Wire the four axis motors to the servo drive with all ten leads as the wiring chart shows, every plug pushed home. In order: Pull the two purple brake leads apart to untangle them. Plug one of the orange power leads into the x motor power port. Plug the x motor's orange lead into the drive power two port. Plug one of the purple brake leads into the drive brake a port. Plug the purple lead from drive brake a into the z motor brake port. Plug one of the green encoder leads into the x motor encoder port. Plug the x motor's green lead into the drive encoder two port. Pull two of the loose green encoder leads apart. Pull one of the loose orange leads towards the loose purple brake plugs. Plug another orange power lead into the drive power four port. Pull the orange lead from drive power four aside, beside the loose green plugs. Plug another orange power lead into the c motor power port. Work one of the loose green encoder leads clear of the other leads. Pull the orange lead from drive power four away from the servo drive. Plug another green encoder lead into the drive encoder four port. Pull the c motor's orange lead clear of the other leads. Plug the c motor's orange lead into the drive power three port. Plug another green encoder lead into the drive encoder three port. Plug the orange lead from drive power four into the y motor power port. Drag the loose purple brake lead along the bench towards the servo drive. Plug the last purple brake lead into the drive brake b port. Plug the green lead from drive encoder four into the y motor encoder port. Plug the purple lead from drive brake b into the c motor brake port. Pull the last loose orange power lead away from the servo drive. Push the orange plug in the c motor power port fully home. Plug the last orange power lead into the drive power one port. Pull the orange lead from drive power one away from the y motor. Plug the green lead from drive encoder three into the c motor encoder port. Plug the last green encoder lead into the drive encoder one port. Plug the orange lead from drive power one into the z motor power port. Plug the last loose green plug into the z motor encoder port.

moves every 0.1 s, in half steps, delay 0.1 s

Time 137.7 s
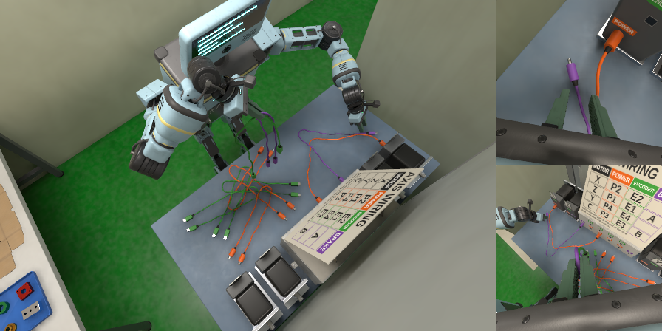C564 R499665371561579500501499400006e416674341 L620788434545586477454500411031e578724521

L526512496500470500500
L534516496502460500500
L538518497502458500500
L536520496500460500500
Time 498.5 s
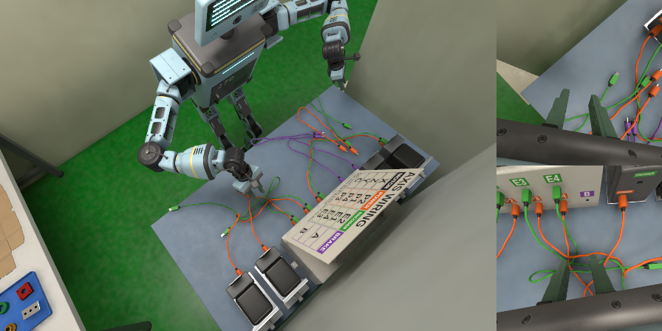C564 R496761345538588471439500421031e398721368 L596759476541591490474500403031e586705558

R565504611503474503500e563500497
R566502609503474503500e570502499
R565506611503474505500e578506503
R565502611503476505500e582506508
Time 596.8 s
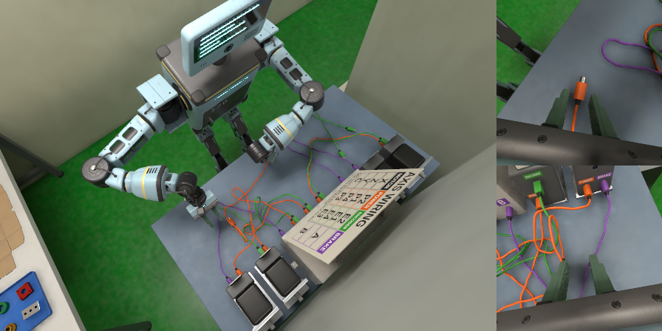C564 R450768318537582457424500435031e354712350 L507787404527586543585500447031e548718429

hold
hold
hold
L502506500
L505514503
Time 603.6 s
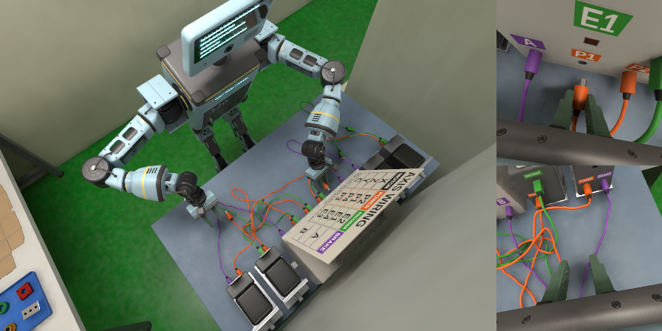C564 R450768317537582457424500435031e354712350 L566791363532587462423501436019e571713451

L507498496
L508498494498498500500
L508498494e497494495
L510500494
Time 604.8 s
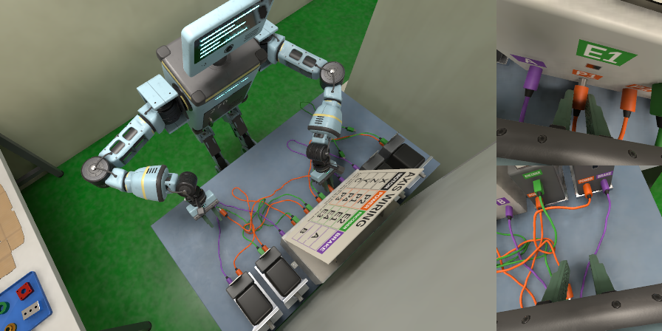C564 R450768317537582457424500435031e354712350 L571791359533586461424499435019e570714450

L506500491
L509500488498500500500
L512500486
L512500486499500498500
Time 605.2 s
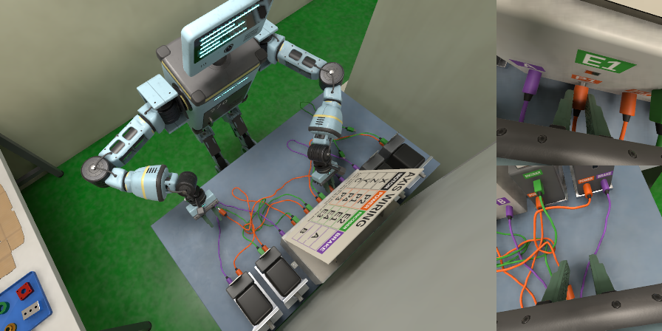C564 R450768318537582457424500435031e354712350 L572791358532586461424499435019e569714449

L512502484497500497500
L514502483
L517502482
hold
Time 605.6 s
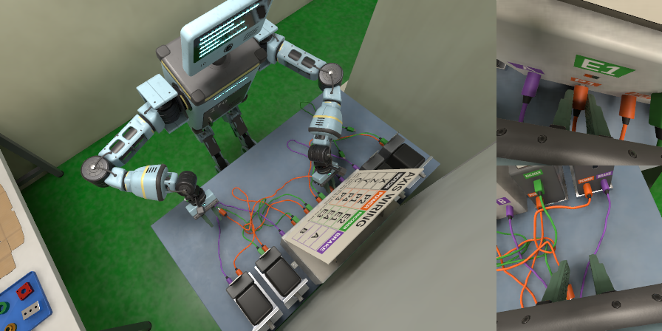C564 R450768318537582457424500435031e354712350 L572791356533586461424499435019e568715448

L511502488497500497500
hold
hold
R516498500498508500500 L509502490
R533492502497520497500 L506502493497500497512
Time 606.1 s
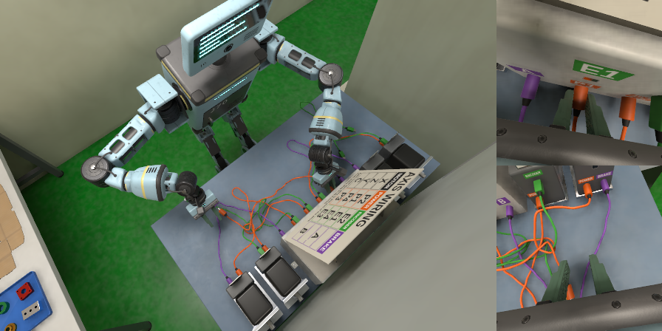C564 R451768318536582455422500437031e355712349 L572791356533586461424500435019e568715448

R552486505493534496500 L503500497
R564480508489548495500e605496441 L495504503
R563478511487554495500e629492443 L494500507
R559478510487556495500 L497496505
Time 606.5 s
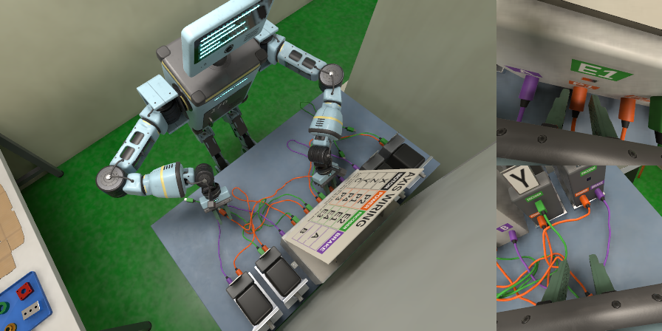C564 R464764319522577440406499465031e376711338 L572791356534585460424500435031e569715448

R561480511488554497500 L496488507
R565478512488546499500 L489472512
R555480511492532500500 L476454521500494500500e508462510
R538486512496520499500 L464436530500484500500
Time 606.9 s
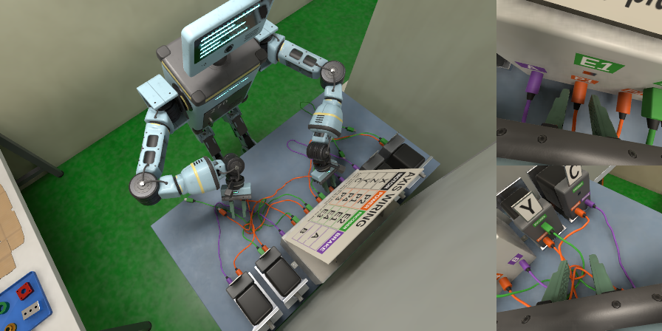C564 R476760322502572430400499496031e399712333 L570787358534585460425499434031e570713450

R519494505498510500500 L450430537502468500500
R506500501 L439432539502452500500
L435448538502442500500e470464464
L438464536501438502500
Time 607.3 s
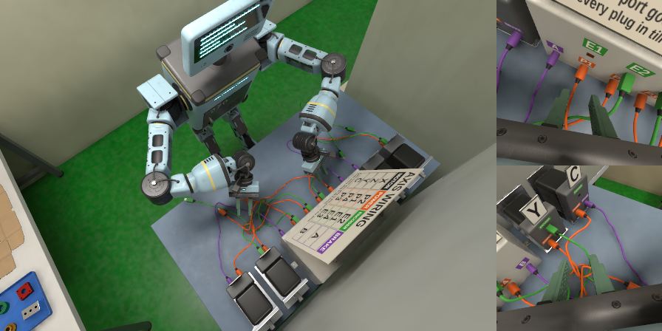C564 R479759323497571430400499503031e409712333 L558771368545585474450500413031e567702447

L442482535501438502500
L442496533502436500500
L444502534502436500500e458508455
L442500533501438502500e462508462
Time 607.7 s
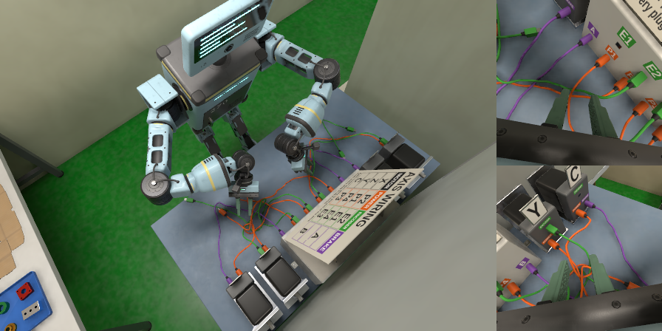C564 R479759323498571430400499503031e409712333 L545769375552586498496500400031e559702438

L440500535501438502500e465512467
L436502536502440500500e463504468
L427500536500442500500e456478469
L423500537500448502500e455460473
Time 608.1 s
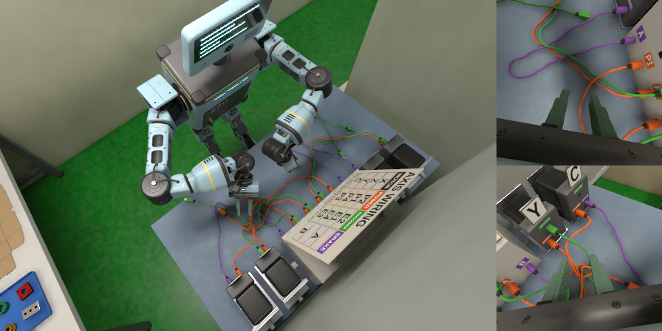C564 R479759323498571430400499503031e409712333 L531769383547586521540500408031e551701431

L437500532500462502500e464462481
L455500522500474500500e474470489
L477500511500486500500e485484494
hold
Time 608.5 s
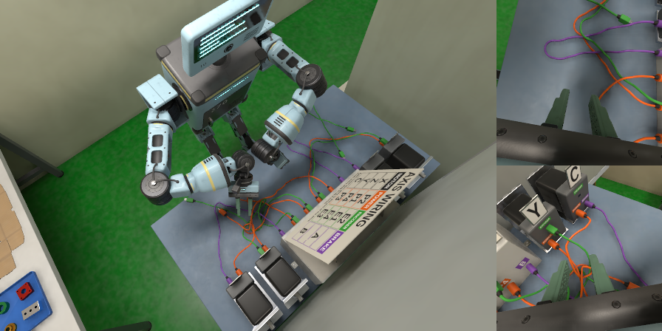C564 R479759323498571430400499503031e409712333 L521769388541586530559500419031e544695428

hold
hold
B500498500
B500495500
L500500500 B500491500
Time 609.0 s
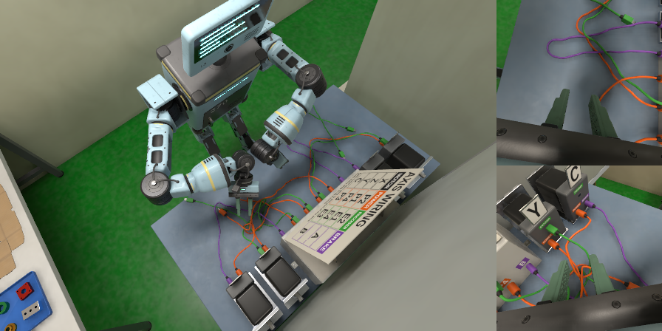C564 R479759323498571430400499503031e409712333 L521769388541586530559500419031e544695427

B500487500
B500483500
B500480500
B501477501
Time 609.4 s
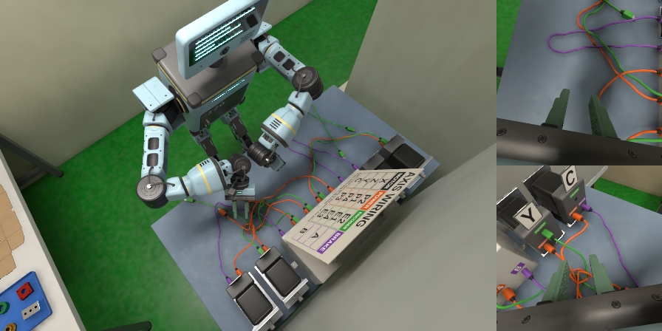C564 R475759319498571430400499503031e405712329 L517769385541586530559500419031e540695424

B501474501
B501471500
B500468500
B500466500
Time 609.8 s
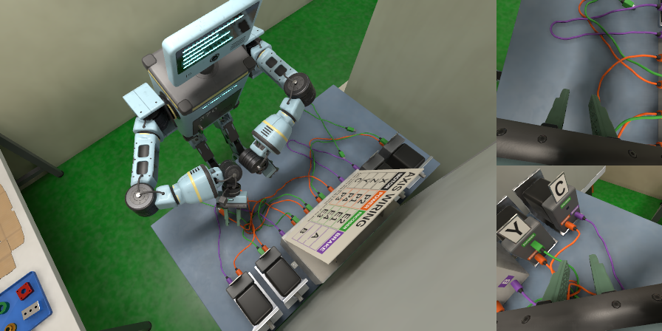C564 R466759311498571430400499503031e394712320 L507769376541586530559500419031e529695414

B501465501
B501464501
B501463500
B501462500
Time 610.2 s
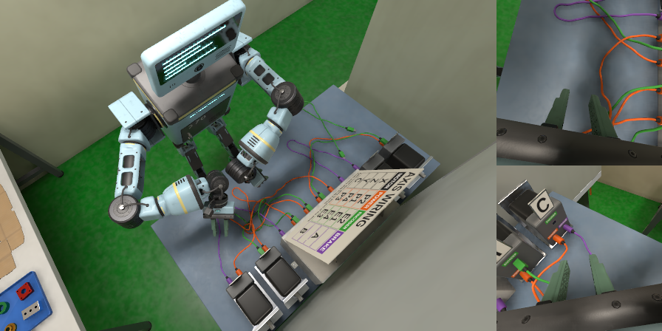C564 R454759300498571430400499502031e382712309 L495769366541586530559500419031e517695404

B500462501
B500462501
B501463500
L500500500 B501463500
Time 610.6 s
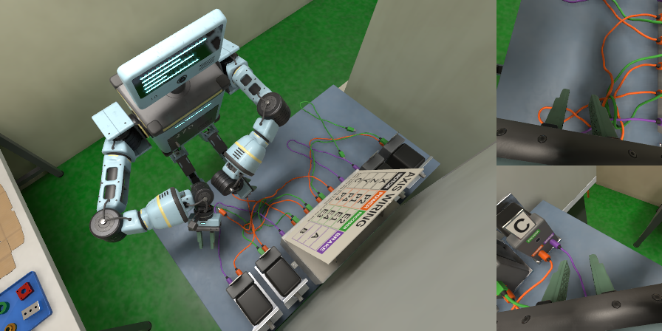C564 R441759289498571430400499502031e369712298 L483769355541586530559500419031e505695393

B501464501
B501466501
B500469500
B500471500
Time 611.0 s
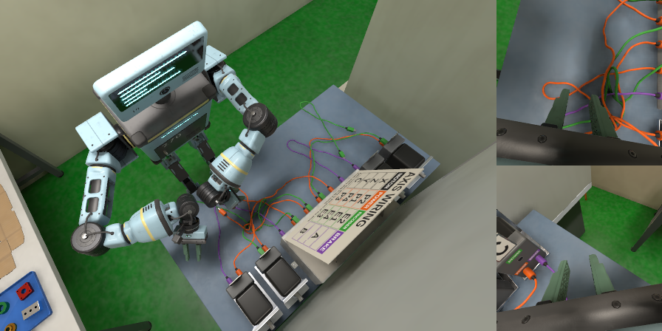C564 R431759280498571430400499502031e361712290 L472769346541586530559500419031e496695386

B500474500
B501476500
B501479500
B500483501
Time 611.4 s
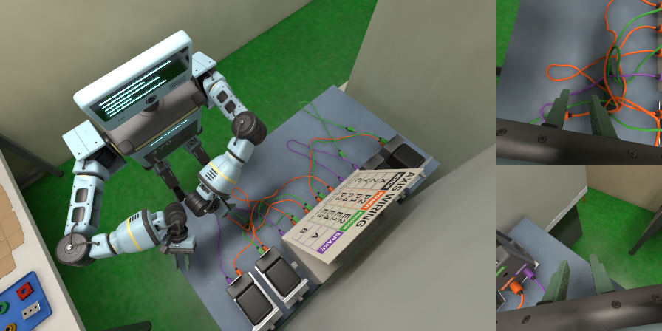C564 R421759272498571430400499502031e350712281 L462769337541586530559500419031e485695376

B500487501
B500490500
B500494500
hold
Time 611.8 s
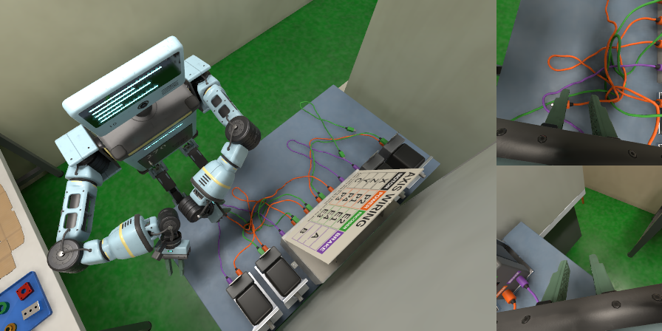C564 R418759268498571430400499502031e347712278 L458769334541586530559500420031e482695374

hold
hold
R490500498504494501500 L502502499500508502500
R477502494508484500500 L503506495497520503500
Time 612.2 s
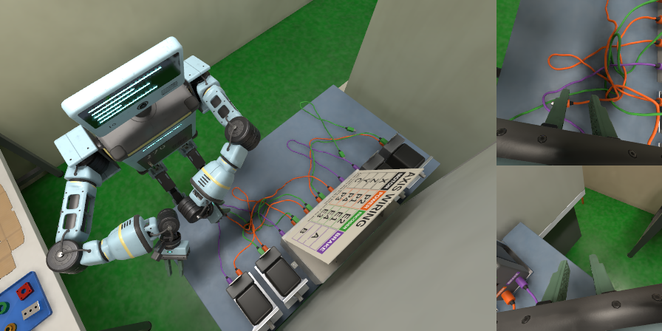C564 R418759268498571430400499502031e347712278 L459769334541586530559500420031e482695374

R457504489516472500500 L506512491496534507500
R443504488522462503500 L509516488495548511500
R435502488523456506500 L511518488494556515500
R433502490523452506500 L511520488496558516500e536502528
